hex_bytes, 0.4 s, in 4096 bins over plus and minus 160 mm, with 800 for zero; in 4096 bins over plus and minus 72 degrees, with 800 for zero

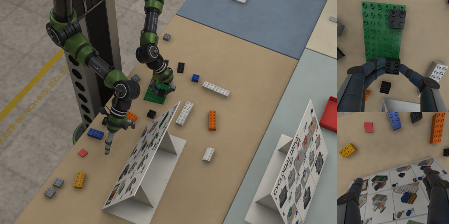R -164 1376 854, 0 100 0, 57 0 82, 126, tips 0 -75 146, 12 74 147, -12 74 147. L 1 1480 1167, -3 100 1, 96 3 -28, 25, tips 0 20 144, 12 -22 147, -12 -22 146. Base. Camera 1536, 2 82 58, 100 -2 0

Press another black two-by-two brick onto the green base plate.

80080080080080080000080080080080080080080080080080581289681E8107F1EB0800800800800800800800800800800800800
